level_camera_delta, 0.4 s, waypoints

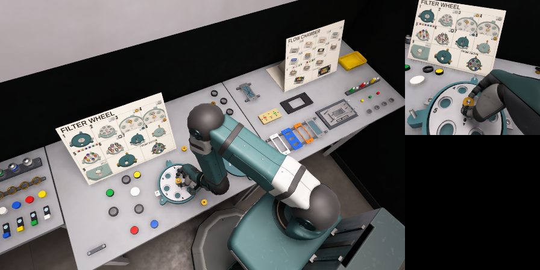R -10 1048 336, -50 85 -18, -33 0 94, 11, tips 16 27 124, 15 63 125, 7 44 66. Base. Camera 1943, 8 88 47, 100 -9 0

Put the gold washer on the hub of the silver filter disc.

R500503500500500500511t500492500i500510500m500499502 B500500501
